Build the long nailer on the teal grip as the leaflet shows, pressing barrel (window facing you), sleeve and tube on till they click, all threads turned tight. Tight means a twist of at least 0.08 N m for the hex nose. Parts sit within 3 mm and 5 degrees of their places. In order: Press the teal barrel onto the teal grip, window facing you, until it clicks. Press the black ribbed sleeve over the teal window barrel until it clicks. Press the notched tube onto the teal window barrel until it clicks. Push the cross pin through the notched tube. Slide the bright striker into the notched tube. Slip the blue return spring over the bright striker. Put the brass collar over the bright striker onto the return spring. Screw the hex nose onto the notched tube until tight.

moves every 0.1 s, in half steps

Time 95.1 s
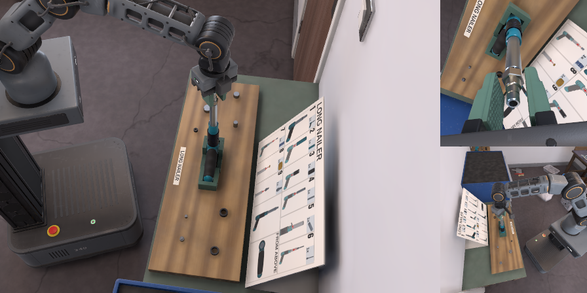C556 R500707424500600500576500565026e419646448

R500500500500392500500
R500500500500394500500
R500498500500394500500
R500500500501394498500
R500500500501392498500
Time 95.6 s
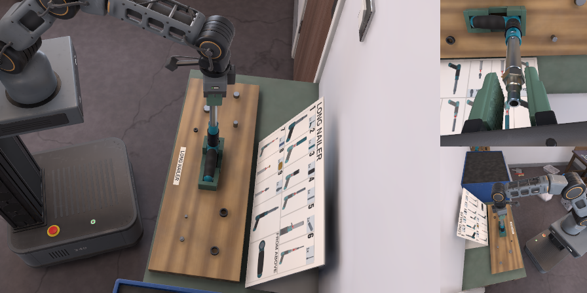C556 R500707424500600500487500599026e420646448

R500500500500394500500
R500500500500394500500
R500500500500394500500
R500500500501392498500
R500500500503392499500
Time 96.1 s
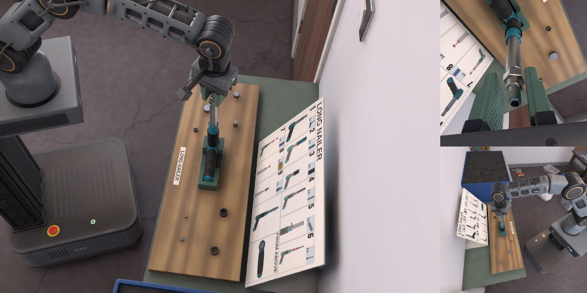C556 R500707424500600500410500544026e419646448

R500500500500394500500
R500500500500394500500
R500498500501394498500
R500500500501394498500
R500500500500392500500
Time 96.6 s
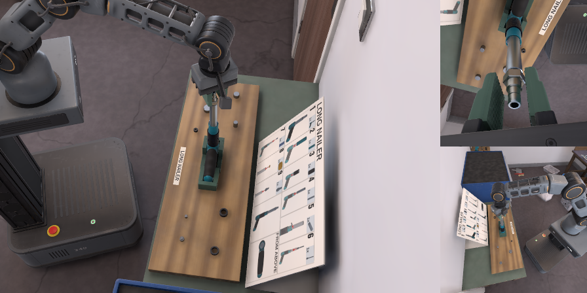C556 R500707424500600500414500449026e419646448

R500500500500396500500
R500500500501422498500
R500500500501450498500
R500500500500476500500
hold
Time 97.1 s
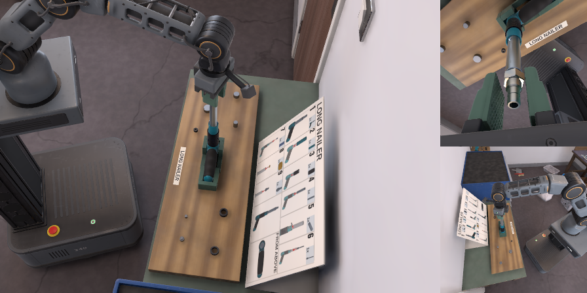C556 R500707424500600500451500413026e420646448

hold
R500498500500500500474
hold
R500500500
hold
hold
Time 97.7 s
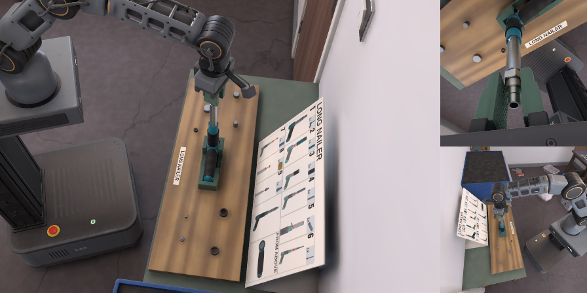C556 R500707424500600500451500413016e420646448

hold
hold
hold
R500500500500516500500
R500500500500536500500
R500502500500566500500
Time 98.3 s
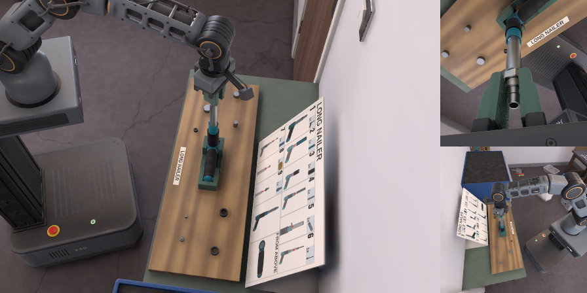C556 R500707424500600500440500420015e420646448

R500502500500590500500
R500500500499604502500
R500500500499606502500
R500500500499606502500
R500500500499606502500
